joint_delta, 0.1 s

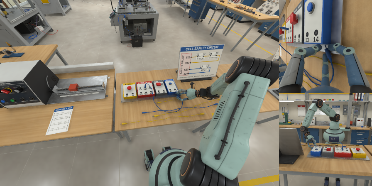R joints 43 51 98 71 58 29, 466 -212 26, 48 57 -67, -42 -53 -74, 22, tips 0 -20 147, 17 6 145, -17 10 147. Torso joints 275. Base. Camera 44 199 715, 58 -8 -81, -14 -99 0

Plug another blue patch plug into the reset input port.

R498508497503498497486t500507497i492498497m510495496 B500500500
